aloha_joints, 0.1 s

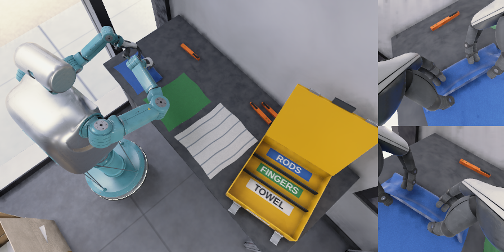R joints 73 14 -77 91 39 -76 91, 540 34 51, -12 35 -93, 97 -15 -18, 36, tips 15 21 124, 21 72 126, 4 73 125. L joints 45 17 -24 92 40 -87 22, 558 127 52, -24 -27 -93, -96 23 18, 36, tips 15 -21 125, 21 -72 125, 4 -73 125. Torso joints 264. Base. Camera 35 -796 1339, 27 28 -92, 63 -77 -4
[0.785, 0.305, -0.413, 1.606, 0.693, -1.520, 0.392, 0.38, 0.015, -0.021, 0.125, 0.021, -0.072, 0.125, 0.004, -0.073, 0.125, 1.267, 0.252, -1.349, 1.582, 0.681, -1.320, 1.585, 0.37, 0.015, 0.021, 0.124, 0.021, 0.072, 0.126, 0.004, 0.073, 0.125, 0.264, 0.000, 0.000, 0.000]

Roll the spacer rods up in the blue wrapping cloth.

[0.782, 0.304, -0.414, 1.603, 0.691, -1.516, 0.390, 0.38, 0.015, -0.022, 0.125, 0.021, -0.072, 0.125, 0.004, -0.073, 0.125, 1.264, 0.252, -1.350, 1.579, 0.678, -1.316, 1.585, 0.37, 0.015, 0.022, 0.124, 0.021, 0.072, 0.126, 0.004, 0.073, 0.125, 0.264, 0.000, 0.000, 0.000]
